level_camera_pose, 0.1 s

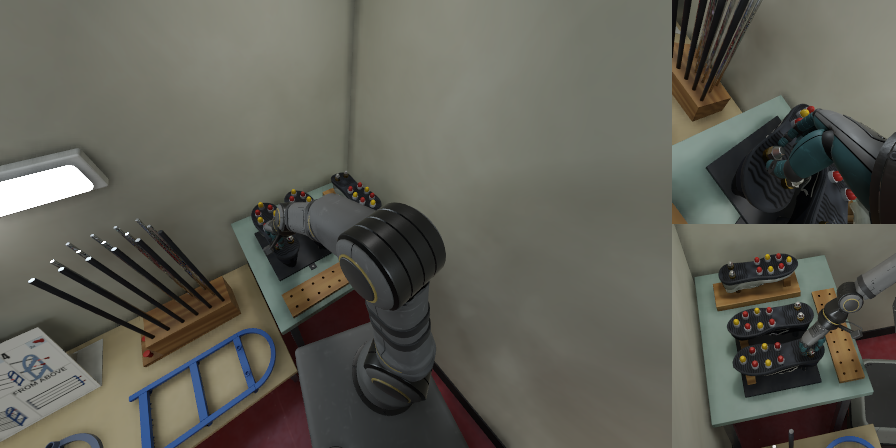R -179 554 414, 1 100 1, -71 0 71, 13, tips 12 21 104, 13 58 105, 5 37 63. Base. Camera 1491, 0 75 66, 100 0 0
R455638353501600501429500571013t500500500i500500500m500500500 B500500500

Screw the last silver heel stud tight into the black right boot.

R455638354501600500407501537013i500499500
